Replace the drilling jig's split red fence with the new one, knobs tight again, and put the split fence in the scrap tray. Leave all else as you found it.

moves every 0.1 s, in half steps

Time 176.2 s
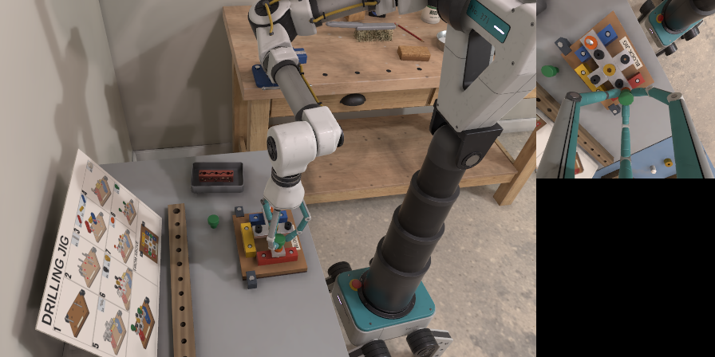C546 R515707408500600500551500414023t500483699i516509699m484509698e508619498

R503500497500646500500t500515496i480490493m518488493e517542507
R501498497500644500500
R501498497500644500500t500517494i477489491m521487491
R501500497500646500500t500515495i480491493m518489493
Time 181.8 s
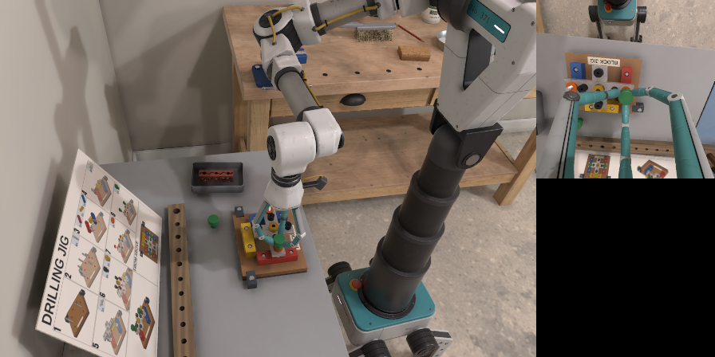C546 R515707408500600500464500407022t500483698i516509698m485508699e512627499

R504498499500646500500
R504496499500644500500
R504498499500644500500
R503498497500644500500e529548499
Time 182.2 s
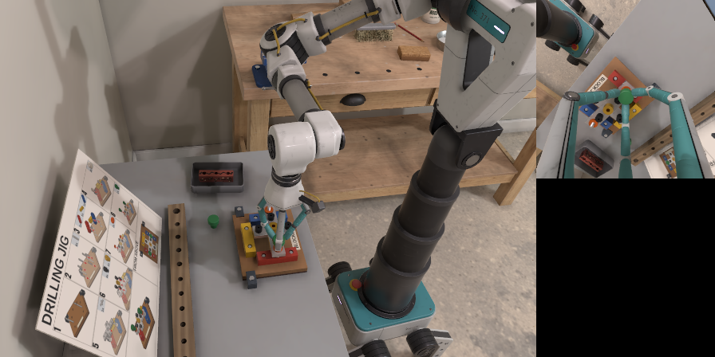C546 R515707408500600499405500469022t500483698i516509698m485508699e516636500

R501498497500646500500i467483484
R501498497500646500500
R501496497500638500500
R502498499500596500500
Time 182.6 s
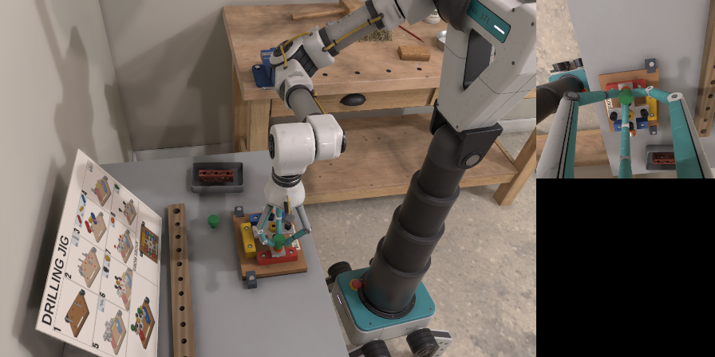C546 R515707408500600500415500553022t500483698i515509698m485508699e523646498

Re510512499
hold
hold
hold
Rt500518494i475487489m525486489
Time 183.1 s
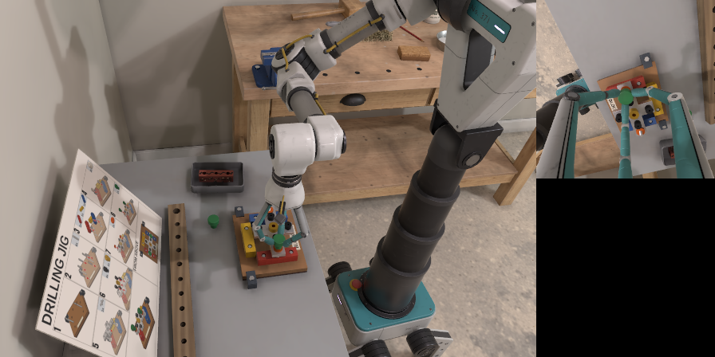C546 R515707408500600500422500562022t500483698i515509698m485508699e524647498

R502496499500488500500t500506498i491495497m509495497
R502496499500446500500t500499500i501500500m499500500
R502498499500400500500t500499500i501501500m499501500
R502498499500370500500t500499500i502501500m499502500e463448509
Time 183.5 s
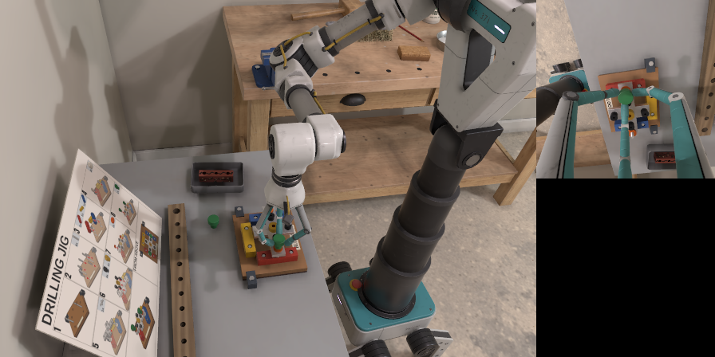C546 R515707408500600500407500538027t500480698i517511699m482508699e522644499

R502498499500358500500t500498500m499502500
R502498499500356500500i502500500
R504498499500356500500i501500500
R504498499500356500500i502501500m497502500e469446501
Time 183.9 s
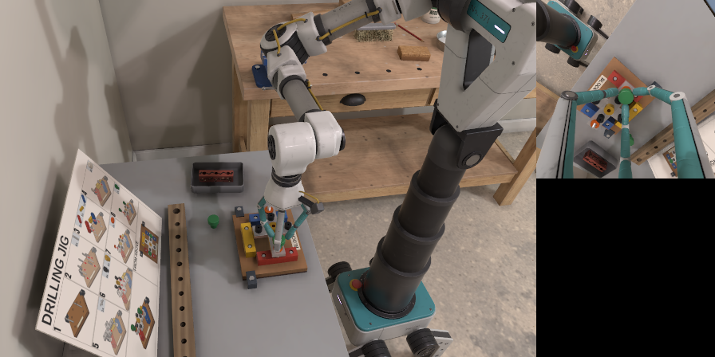C546 R515707408500600500412500453030t500478698i519511699m481510699e516635499

R503498497500354500500t500499501
R501498497500354500500t500498501i502501500
R502498499502354499500t500498501i502501501m499501500
R502498499500356500500t500498501
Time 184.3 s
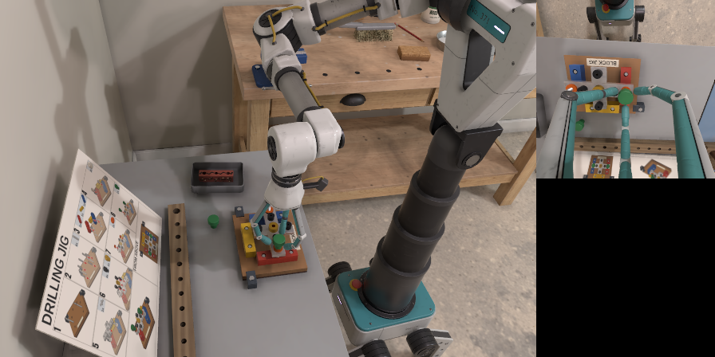C546 R515707408500600500482500402035t500477699i521512699m479512699e511626499

R504498499500356500500e479450494
R502498499500356500500t500499500
R502498499500354500500
R502498499500354500500
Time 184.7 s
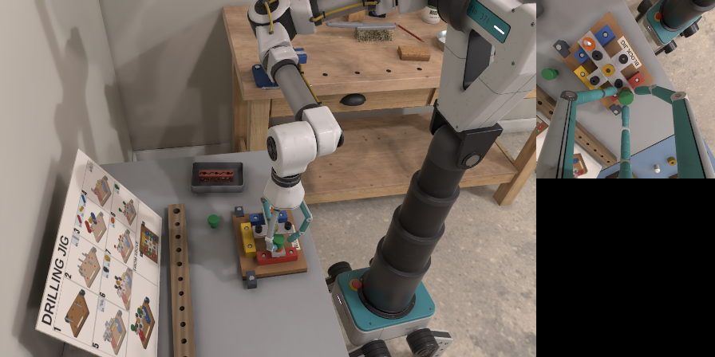C546 R515707408500600500566500425037t500475699i522513700m478512699e508618498

R503498497500354500500
R503496497500356500500
R503498497500356500500e488454489
R502498499501356502500
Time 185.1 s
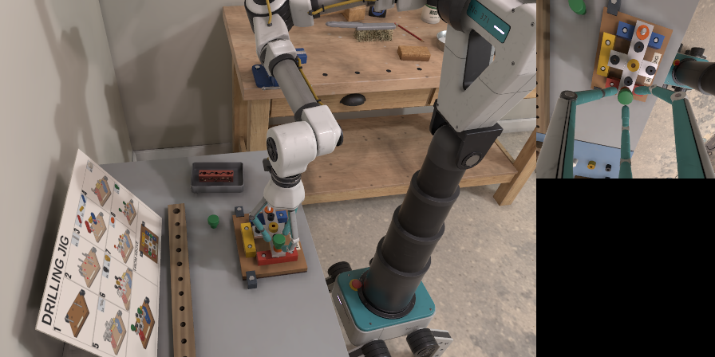C546 R515707407501600500600499504037t500475699i522513700m478512699e505611495

R502498499501354502500
R502498499500354500500
R502498499500358500500t500502500i497498500m502499500
R502498499500370500500t500505500i496497500m504498500
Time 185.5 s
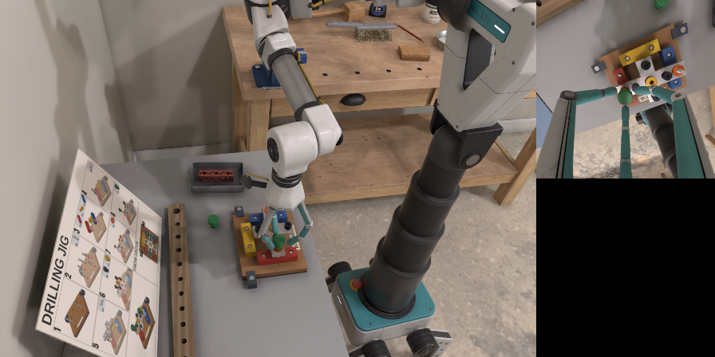C546 R515707408500600500559500581036t500475699i521513700m479512699e504604493

R504498499500386500500i496497500
R502498499500416500500t500505500i495497500m504498500
R502498499500452500500t500501500i499500500m500501500
R502498499500520500500t500508498i490494497m509495497
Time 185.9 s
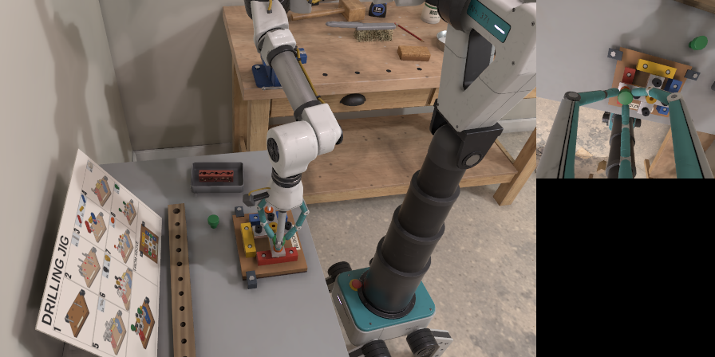C546 R515707408500600500507500600027t500480700i517510700m482510699e503600492

R504498499500584500500t500518494i479487491m522488492e502516508
R504498499500626500500t500526490i469481485m531482486
R502498499500642500500t500524491i470483486m527482487
R502498499500646500500t500522491i472485487m524483488
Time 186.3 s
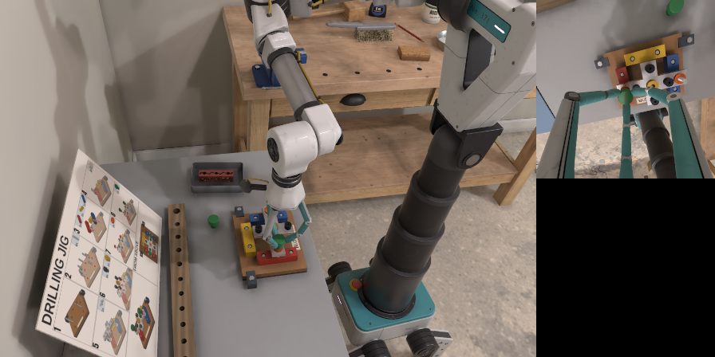C546 R515707408500600500564500577023t500482699i516508699m486510698e504604493

R502498499500646500500t500521492m523482489
R502498499500644500500i473485488e508534512
R502498499500644500500t500523492i471483487m526481488
R502498499502646499500t500524491i470482486m528481487
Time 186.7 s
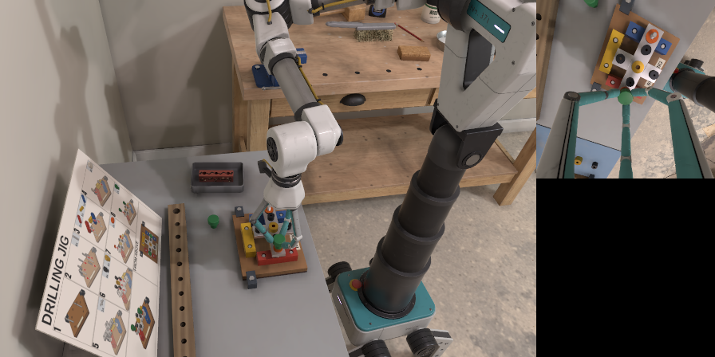C546 R515707408500600500600500498023t500482698i515509699m485510699e506611496

R502498499502646499500
R502498499502646499500m527481487
R502498499501644502500t500523492m527480487
R502498499501644502500e514538510
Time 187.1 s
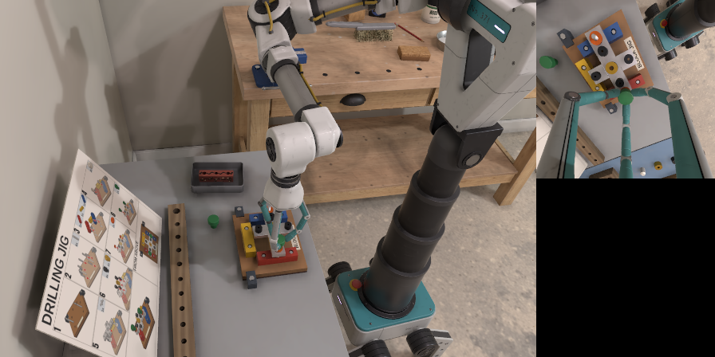C546 R515707408501600500560500420022t500482698i515509699m485510698e508619498

R502498499500646500500
R502498499500646500500
R502498499500646500500i471483486m526480487
R502498499500646500500e521544506
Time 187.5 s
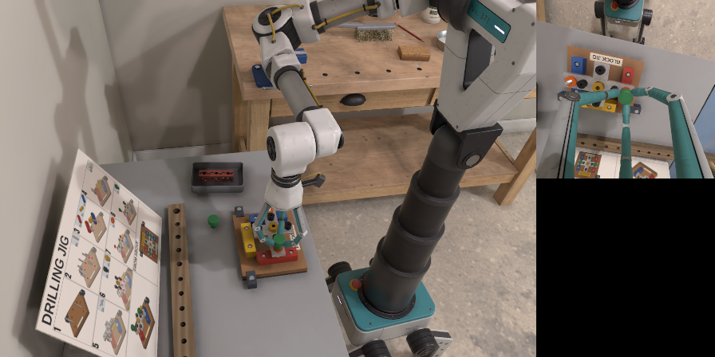C546 R515707407500600499475500403022t500482698i515509699m485510698e511627499

R502498499500646500500
R502498499500644500500
R504498499502644499500
R504498499502644499500
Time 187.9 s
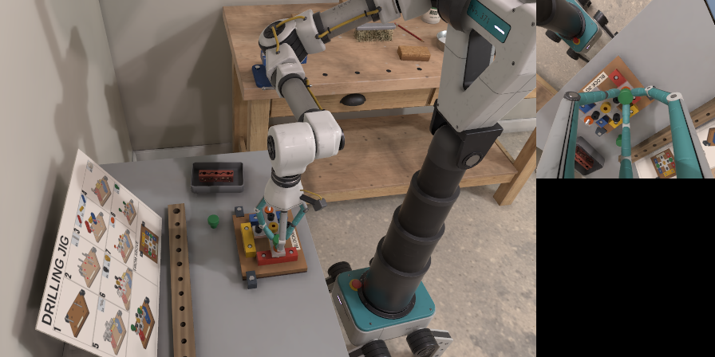C546 R515707408500600499409500459022t500482698i515509699m485510698e516636499

R504498499500646500500e531548499
R504498499500646500500
R502498499501636502500t500517494i478487490m519484491
R502498499500592500500t500506498i492495497m507494497
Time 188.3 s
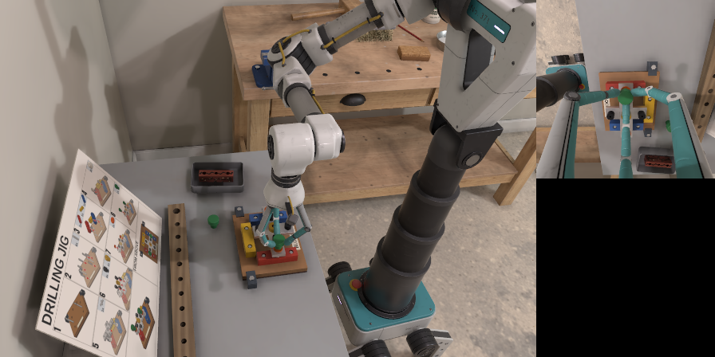C546 R515707408500600500411500545023t500482698i515509699m485510698e522645498

R504498499500536500500t500499500i500501500m500501500
R504498499500462500500t500499500i501501500m499501500
R504498499501404502500t500499500i501501500m498501500e469458508
R502498499501370502500t500498500i501500500m498501500
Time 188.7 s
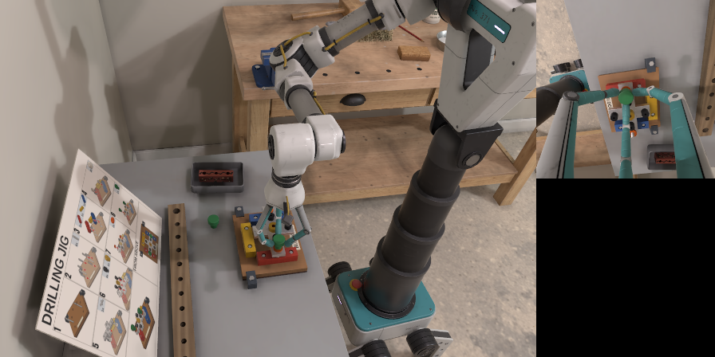C546 R515707408500600500408500538028t500480699i517511699m483511699e522644499

R502498499500358500500t500497500i502500500m498501500
R502498499499356498500t500498500
R502498499500354500500i503501500m498501500e468446504
R503498497500354500500i502501500
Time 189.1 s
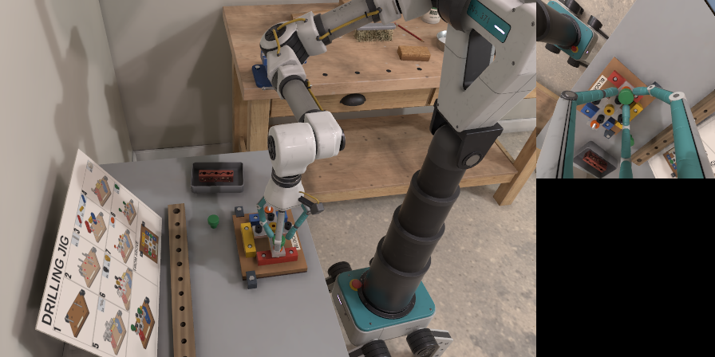C546 R515707408500600500412500453032t500477699i520511699m481512699e515635499

R501498497500356500500t500499500m498500500
R502498499500356500500t500498501i501501500
R502498499500356500500e476448497
R504498499500354500500m499500501
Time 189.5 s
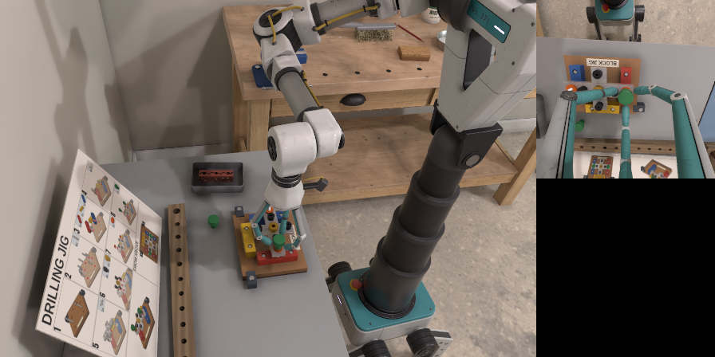C546 R515707408500600499482499402036t500475699i521512699m479512699e511626499

R504496499502354499500
R504498499502354499500
R502498499500356500500
R501498497500356500500
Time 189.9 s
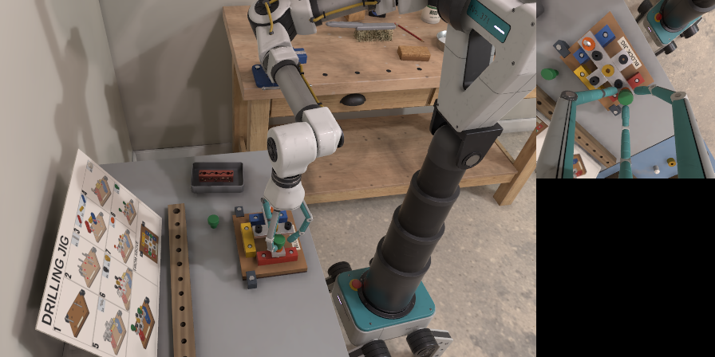C546 R515707408500600500566500425037t500475700i521512699m479512700e508618497

R501498497500356500500e486454490
R501498497500354500500
R502498499500354500500
R504498499500354500500
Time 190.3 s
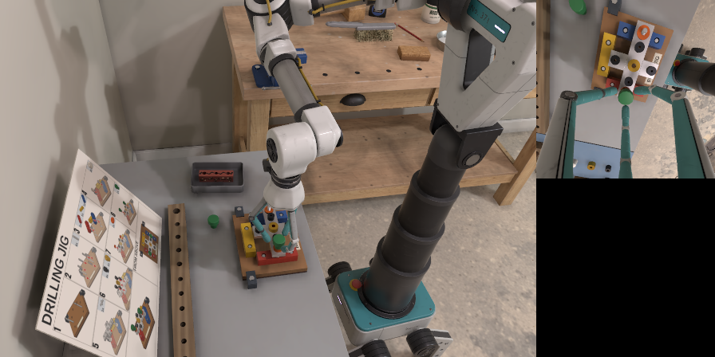C546 R515707408500600500600500505037t500475700i521512699m479512700e505610495

R504498499500356500500
R504498499500356500500
R501498497500358500500t500503500i498499500m503498500e493462490
R502498499500368500500t500505500i496498500m505497500
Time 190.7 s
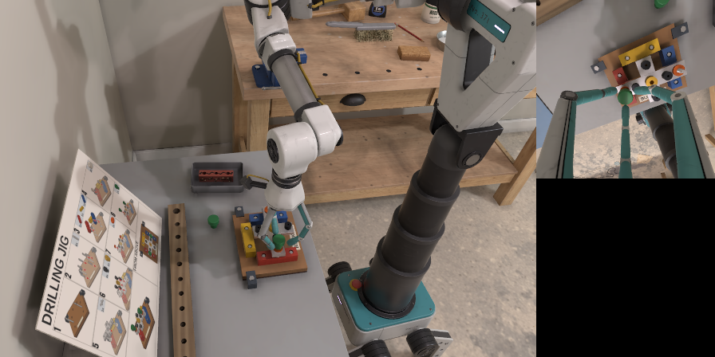C546 R515708408500600500559500581036t500476700i521512699m479512700e504604493

R502496499500386500500t500505500m505497500
R502498499500416500500t500505500i496498500m504498500
R502498499500444500500t500501500i499499500m502499499
R502498499500470500500t500509497i490494497m512494496
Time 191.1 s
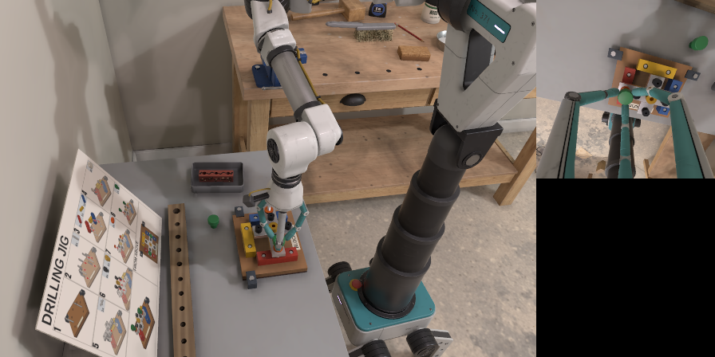C546 R515707408500600500506500600027t500480700i517510699m483509700e503600491

Rt500515494i482489493m520490492
Rt500516494i481489492m522489491
Ri483490493m520490492
hold
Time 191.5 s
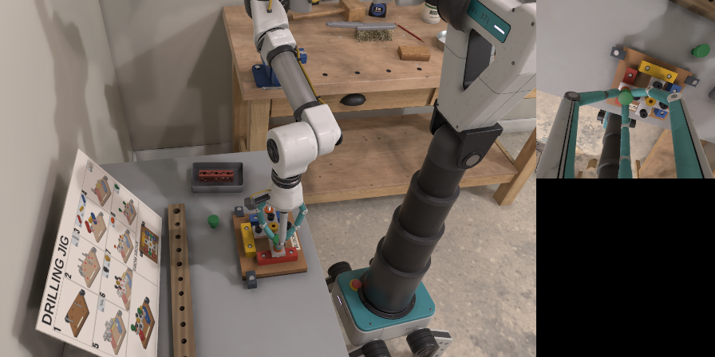C546 R515707408500600500500500600023t500482699i515509699m484508699e503599491

R502498499500510500500t500515495i482489493m521489492
R502498499500550500500e500506508
R502498499500598500500
R502498499500630500500
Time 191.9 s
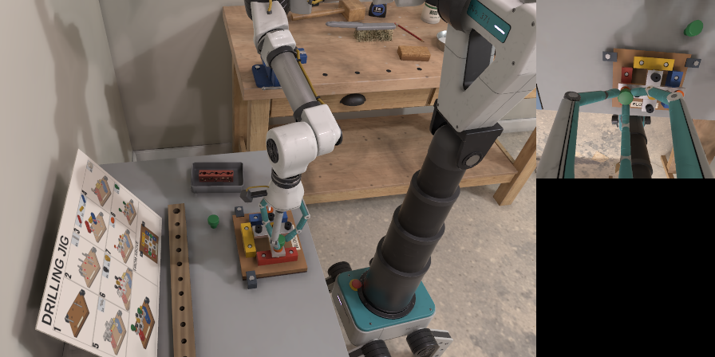C546 R515707408500600500536500593023t500482698i516508699m485509699e504601492

R502498499501642502500
R502498499501644502500i481491493m520487492
R502498499500644500500e507532515
R502498499500644500500
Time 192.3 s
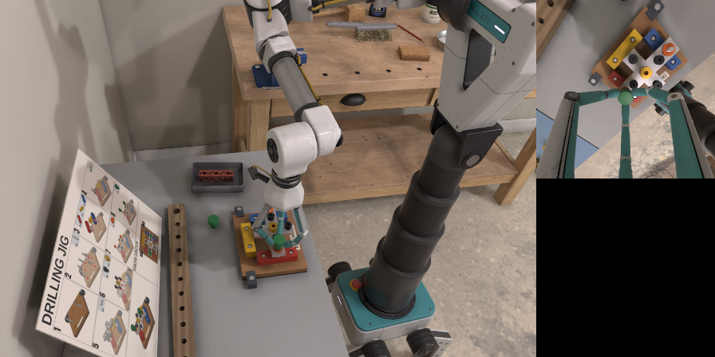C546 R515708408500600500595500531023t500482698i516509699m484509699e505607494

R502498499500646500500
R502498499500646500500
R502498499500646500500
R502498499500644500500
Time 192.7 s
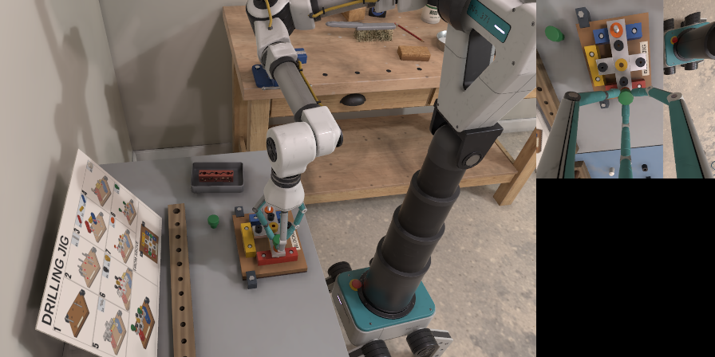C546 R515708408500600500583499444023t500482698i516509699m484509699e507615497

R504498499502644499500e513540509
R504498499502646499500
R504498499500646500500
R502498499500646500500i480491492m520486491
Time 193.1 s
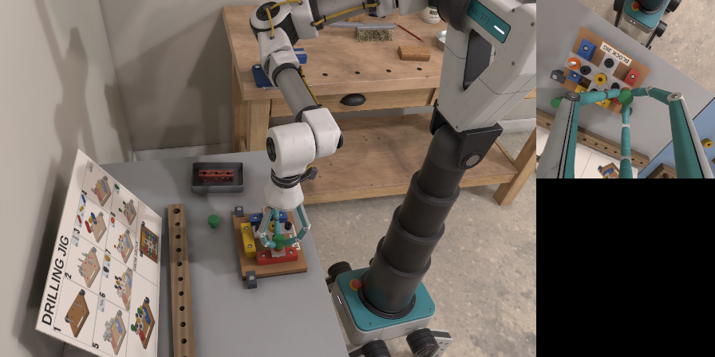C546 R515708408501600500520500402023t500482698i516509699m484509699e509622498

R502498499500644500500e519542507
R502498499502646499500
R502498499502646499500
R502498499501646502500
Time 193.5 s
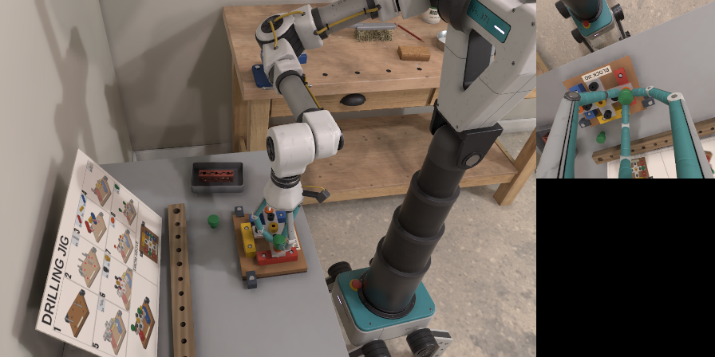C546 R515708408501600500427500431023t500482698i516509699m484509699e513631499

R502498499501644502500
R502498499501644502500e529548499
R502498499500646500500
R502498499500646500500t500515495i479491492
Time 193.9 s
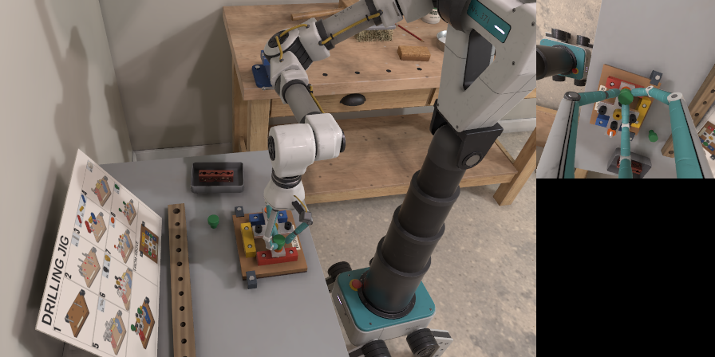C546 R515708408500600500401500514023t500482698i516509699m484508699e519640499

R502498499500636500500t500512496i484493494m516489494e534548496
R502498499500592500500t500504499i495498498m505496498
R502498499500536500500t500499500i501500500m500501500
R502498499501462502500t500499500i501501500m499501500
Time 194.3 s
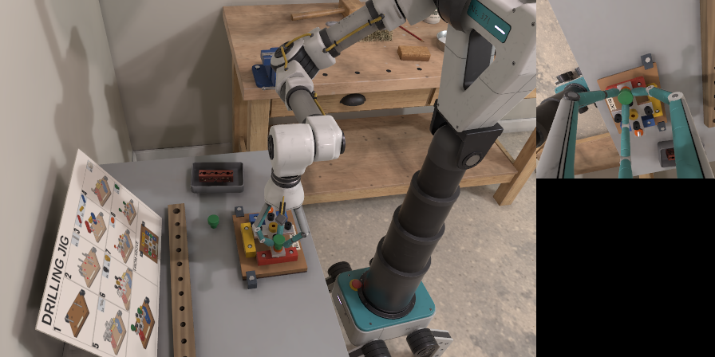C546 R515708408500600499419500558026t500480699i517509699m483509699e523646498

R502498499501404502500t500499500i501501500m498501500
R502498499500370500500t500498500i502501500m498501500e463446507
R504498499500358500500t500497500i502501500m498501500
R502498499500356500500i502501500
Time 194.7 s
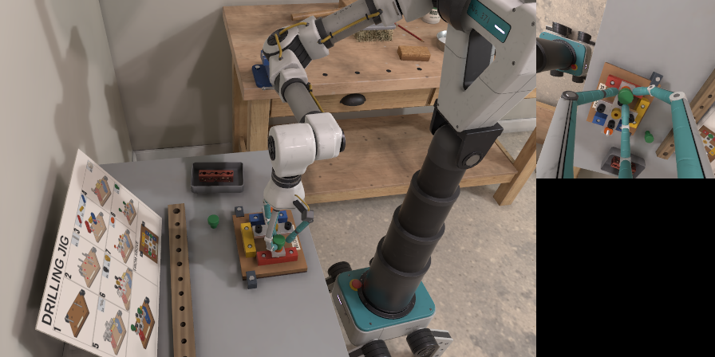C546 R515708408500600500401500484032t500477699i519511699m481511699e518639499

R503498497500354500500i502501500m498502500
R503498497500354500500t500499500m498502500e470446499
R503498497500356500500
R502498499500356500500
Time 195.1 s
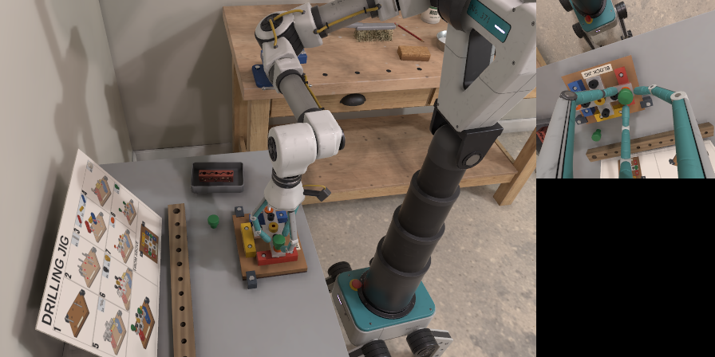C546 R515708408500600500451499413035t500476699i521512699m479512699e513630499

R502498499502356499500
R502496499502354499500t500499501i501501501
R503498497500354500500e479450494
R503498497500354500500
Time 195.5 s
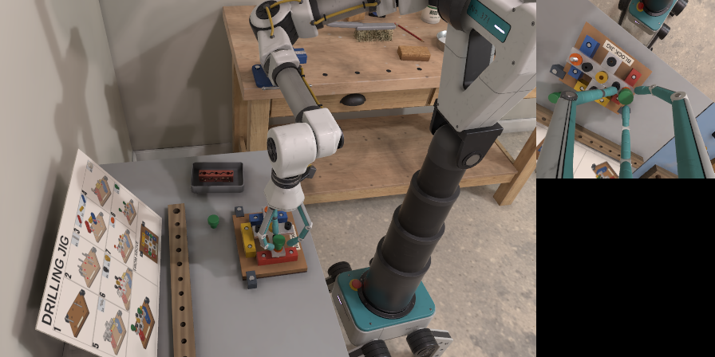C546 R515708408500600500537500407037t500475700i522513700m479513699e509621498

R502498499500356500500
R502496499500356500500
R502498499500356500500
R504498499500354500500
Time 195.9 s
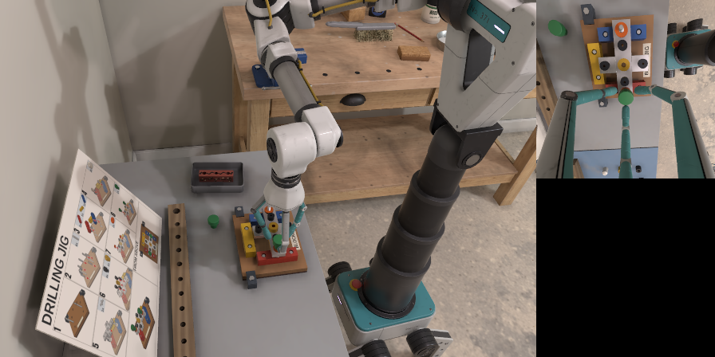C546 R515708408500600500596500471037t500475700i522513700m479513699e506614496

R504498499500354500500e488456489
R502498499500354500500
R502498499500356500500
R502498499500356500500
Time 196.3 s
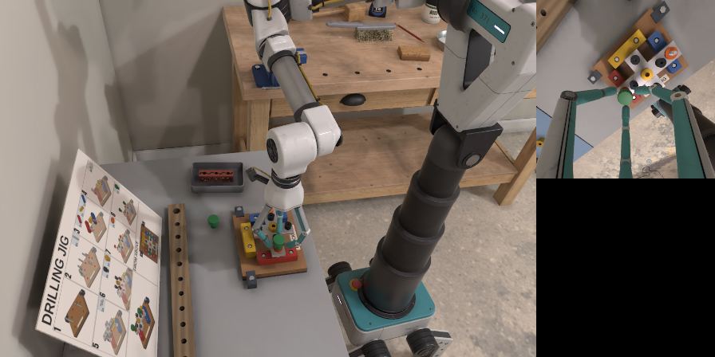C546 R515708408500600500582500557037t500475700i522513700m479513699e504606494

R501498497501356502500t500504500i497498500m502498500
R503498497500356500500t500506500i495497500m504497500e494462487
R504498499500362500500t500506500i495497500
R502496499500390500500t500505500i495497500m504498500
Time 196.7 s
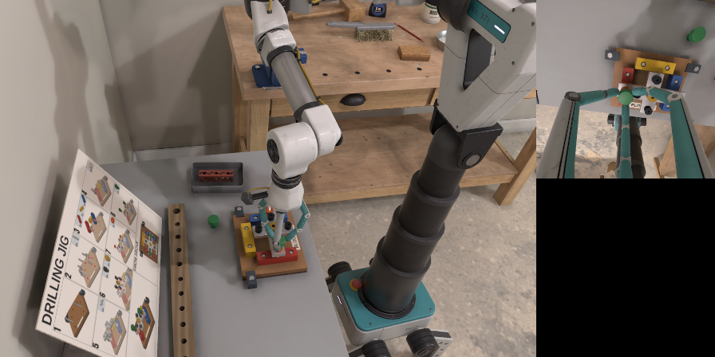C546 R515708408500600500510500600027t500480700i517510700m482510699e503600491

R502498499500430500500t500505498i494496498m505497498
R502498499500508500500t500514495i484490493m516491494
R504498499500578500500t500521492i476485489m525487490
R504498499500624500500t500519493i478487490m522487491e504528511
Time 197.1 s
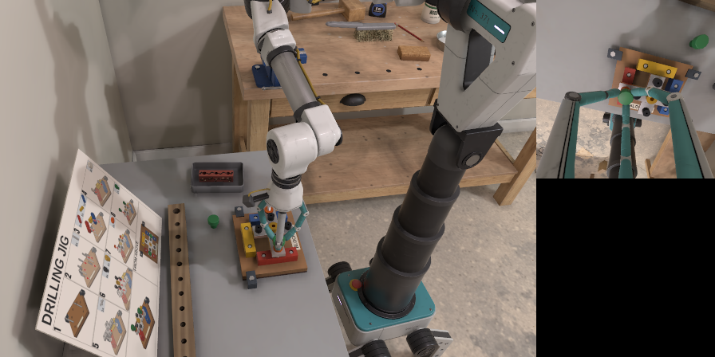C546 R515708408500600500520500598023t500482699i516508699m485510699e503600491

R502498499500640500500i477487490m521486491
R502498499500644500500i476488490m520485491
R502498499500646500500m521485491
R502498499500646500500t500519493i475487489m522484490
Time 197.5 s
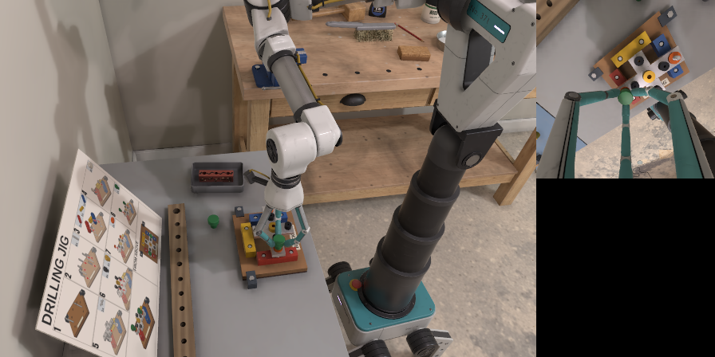C546 R515708408500600500589500546023t500482699i516509699m485510699e504606494

R502498499501646502500e508536512
R502498499501644502500
R502498499500644500500t500520493i474486489m523483489
R502498499500646500500t500521493i474485489m524483489
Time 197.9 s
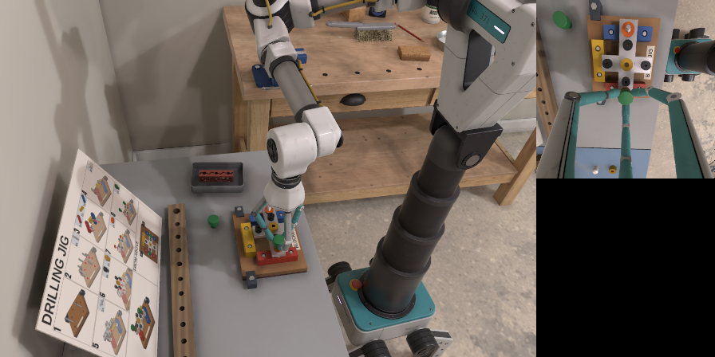C546 R515708408500600500591500460023t500482699i515509699m485509699e506613496

R502498499500646500500e512536511
R502498499502646499500
R502498499500644500500t500520493m523483489
R502498499500644500500
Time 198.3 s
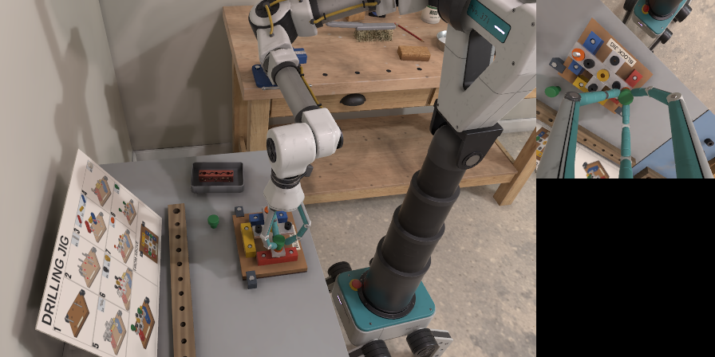C546 R515708408500600500525500403023t500483699i515509699m485509699e509620498

R502498499500644500500
R502498499500646500500
R502498499500646500500e521544506
R502498499500646500500
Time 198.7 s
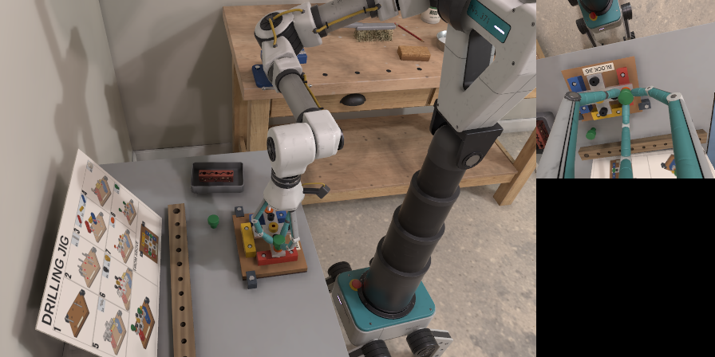C546 R515708408500600499440500420023t500482699i516509699m485509699e512629499

R502498499500642500500
R502498499500630500500
R502498499502618499500
R502498499502608499500i473487488m522482489e522534497
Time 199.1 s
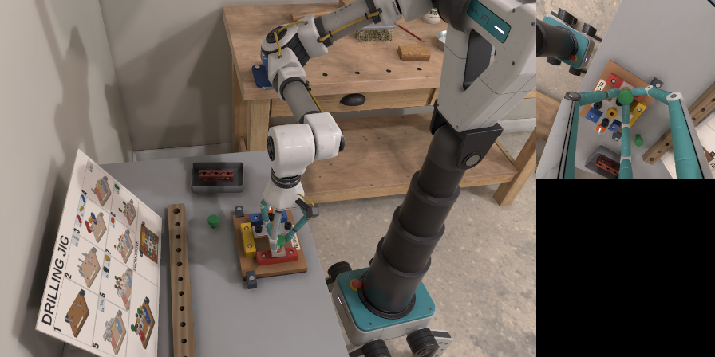C546 R515708408500600500401500486023t500482699i516508699m485510698e517638500

R504498499500606500500
R504498499501604502500
R504498499501604502500
R501498497500604500500t500521493i471487488m521480489e525536494
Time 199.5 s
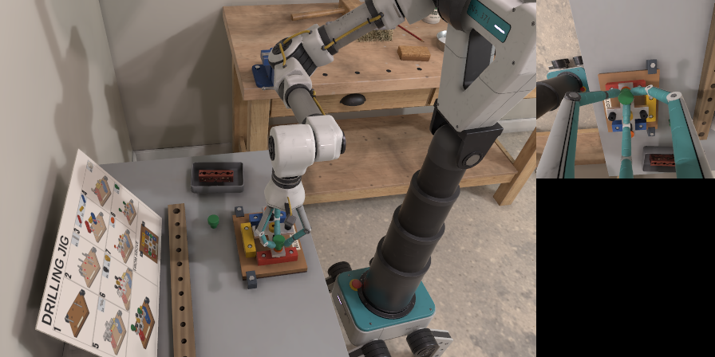C546 R515708408500600500412500548023t500482699i517507699m487511698e522644499

R501496497500600500500
R501496497500570500500i469490488m520477489
hold
R502498499500486500500i467494488m517475490
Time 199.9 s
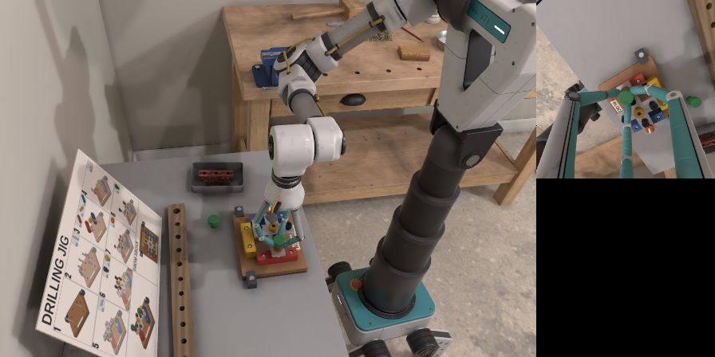C546 R515708408500600500436501577023t500482699i518505699m488512698e525649498

hold
Ri467495488m517474489
hold
hold
Rt500513496i481495494m512487494
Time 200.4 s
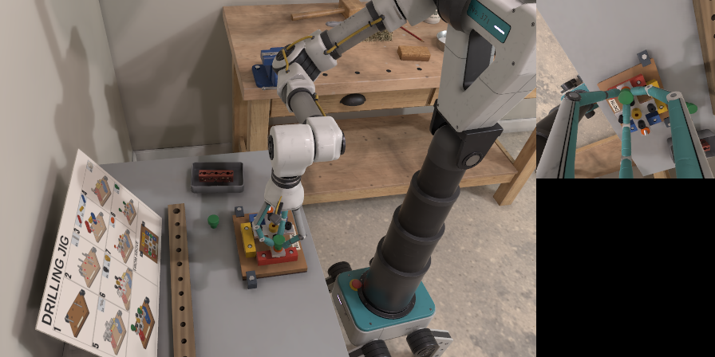C546 R515708408500600499429501570023t500482699i517507699m486510698e525648498

R502496499500500500500t500502499i496499499m502497499
R502484499t500499500i501500500m499500500
R500470500
R488458508500492500500t500499500i499501500m499500500
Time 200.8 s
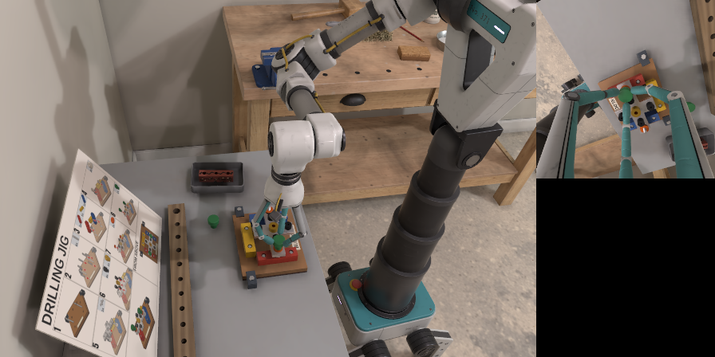C546 R515705408500600499428501570026t500481699i519507699m485511699e524647498

R470460520500478500500i501501500m499501500
R440480542500450500500t500494500i504505500m494503500
R411504559500426500500m493502500
R395526572500404500500i503504500m494502501e471442568
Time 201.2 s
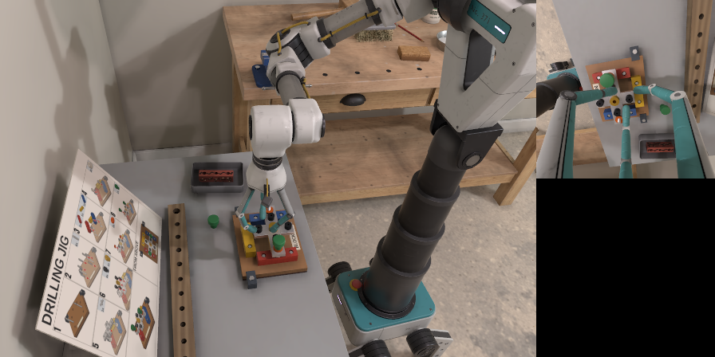C546 R503703416501600500410501543037t500475699i522511699m479513699e520641504

R388540577500392500500t500498501i501502500e474442565
R388548577501384502500
R393554573501384502500
R408554562500388500500
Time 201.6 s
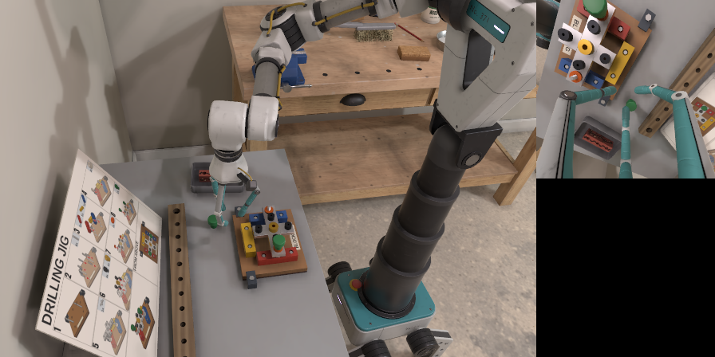C546 R483712430501600500403501475040t500473700i523513699m477514700e516632514

R427550550500398500500
R452538534498420501500
R472528519499446503500
R490514507501470502500
